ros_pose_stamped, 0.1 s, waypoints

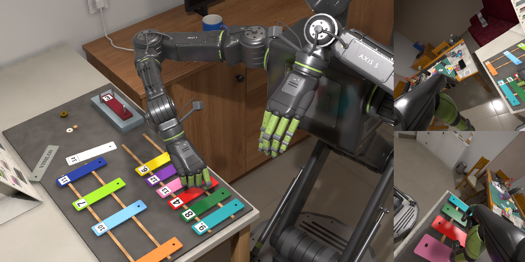R 384 -159 887, 0 -1 -100, 19 98 -1, 30, tips 16 16 107, 16 78 108, 6 44 74, -10 40 66, -22 39 59. L 366 92 1191, 0 0 -100, -100 0 0, 96, tips 15 12 123, 21 -106 124, 4 -106 125, -13 -107 122, -28 -104 102. Base. Camera 1088 570 1945, -53 -54 -65, -67 74 -6
right_pose: {position: {x: 0.3842, y: -0.1588, z: 0.8873}, orientation: {x: -0.094, y: -0.996, z: 0.004, w: 0.000}}
right_gripper: {position: 0.0303}
right_thumb: {thumb_x: 0.0158, thumb_y: 0.0157, thumb_z: 0.1070}
right_index: {index_x: 0.0158, index_y: 0.0782, index_z: 0.1078}
right_middle: {middle_x: 0.0064, middle_y: 0.0437, middle_z: 0.0741}
right_ring: {ring_x: -0.0096, ring_y: 0.0402, ring_z: 0.0657}
right_little: {little_x: -0.0217, little_y: 0.0392, little_z: 0.0591}
left_pose: {position: {x: 0.3658, y: 0.0924, z: 1.1912}, orientation: {x: 0.708, y: -0.707, z: -0.001, w: 0.000}}
left_gripper: {position: 0.0960}
left_thumb: {thumb_x: 0.0150, thumb_y: 0.0120, thumb_z: 0.1231}
left_index: {index_x: 0.0211, index_y: -0.1057, index_z: 0.1242}
left_middle: {middle_x: 0.0040, middle_y: -0.1062, middle_z: 0.1253}
left_ring: {ring_x: -0.0125, ring_y: -0.1069, ring_z: 0.1215}
left_little: {little_x: -0.0281, little_y: -0.1044, little_z: 0.1022}
base: {forward: 0.0000, left: 0.0000, turn_left: 0.000}

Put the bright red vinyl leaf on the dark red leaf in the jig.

right_pose: {position: {x: 0.3842, y: -0.1572, z: 0.8685}, orientation: {x: -0.101, y: -0.995, z: 0.005, w: 0.000}}
right_gripper: {position: 0.0280}
right_thumb: {thumb_x: 0.0158, thumb_y: 0.0169, thumb_z: 0.1069}
right_index: {index_x: 0.0158, index_y: 0.0757, index_z: 0.1073}
right_middle: {middle_x: 0.0055, middle_y: 0.0437, middle_z: 0.0741}
right_ring: {ring_x: -0.0101, ring_y: 0.0402, ring_z: 0.0661}
right_little: {little_x: -0.0215, little_y: 0.0402, little_z: 0.0583}
left_pose: {position: {x: 0.3663, y: 0.0928, z: 1.1910}, orientation: {x: 0.708, y: -0.707, z: 0.000, w: 0.000}}
